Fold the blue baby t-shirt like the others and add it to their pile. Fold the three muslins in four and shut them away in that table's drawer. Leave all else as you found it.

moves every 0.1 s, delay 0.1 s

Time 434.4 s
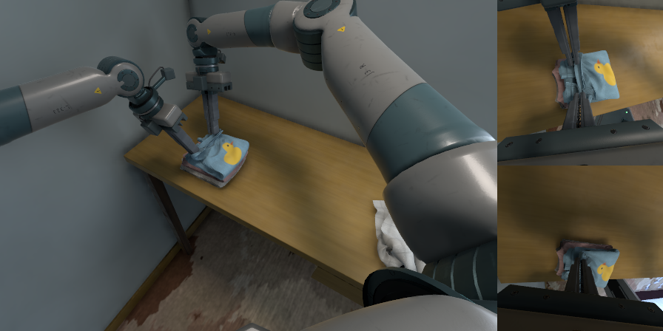C549 R465625391503593462586478453004e527542362 L453626371537592512581475447004e374559296 E476549

R487502507503501504509 L487502506504499507510
R489501506502501503500 L488501505
R491500504501500502517 L491500503502500503523
R493499503 L492499503
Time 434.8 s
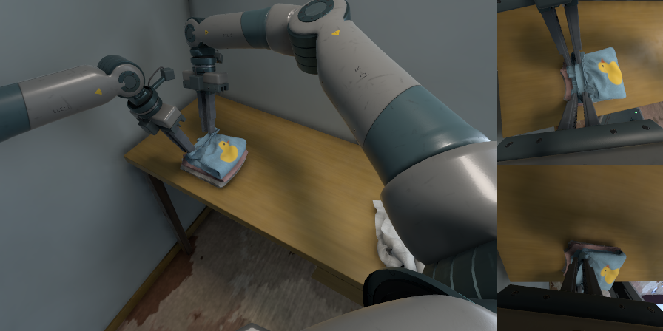C549 R460626393499594465586483452025e524544362 L449626373531594516583482447026e374557296 E476549

R494498503 L493498502
R495491504501500501500 L492491501501499501500
R496484505502501502500 L492483499501499502497e498488499
R499477504503501504500 L494477498502499504500e498481499
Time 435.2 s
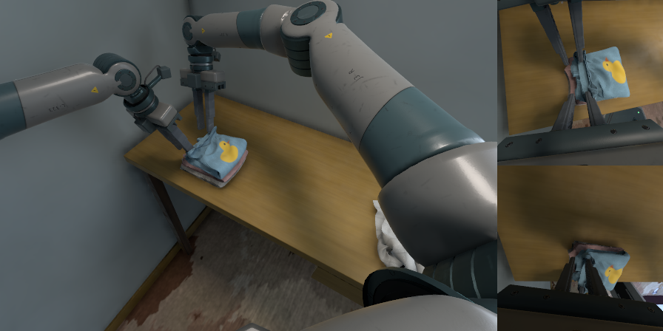C549 R458625395498594465586484452026e521545361 L446625374529594517583484447025e374556295 E476549

R503474501504501506493 L499475496503499505496
R510475496504501507500 L507476493504499507500
R516478491504502508492 L515478489505499508497
R521481488504502508500 L521481486505499508500
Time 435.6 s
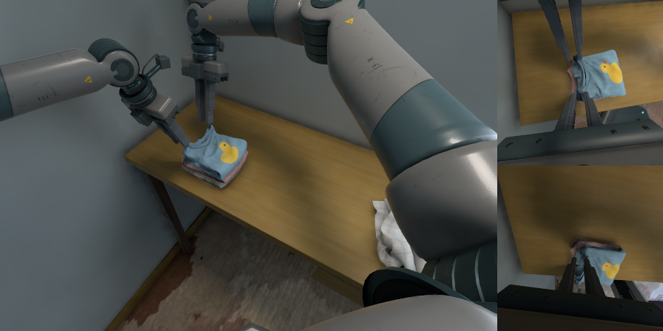C549 R460618396491595469586492450016e529539362 L446618373523595521585491448016e373550295 E476549

R523485486504501507500 L522485486504499507500
R516490488 L516490489
R508494493501500502500
hold
